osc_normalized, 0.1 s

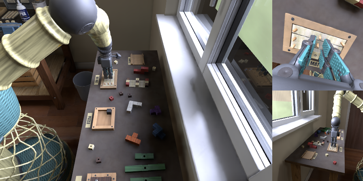R 686 -17 44, 0 1 -100, -49 -87 -1, 19. Base. Camera 400 -803 779, 36 58 -73, 86 -52 1

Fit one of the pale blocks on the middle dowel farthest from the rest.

[0.000, 0.000, -0.016, 0.000, 0.000, 0.000, 0.99, 0.000, 0.000, 0.000]
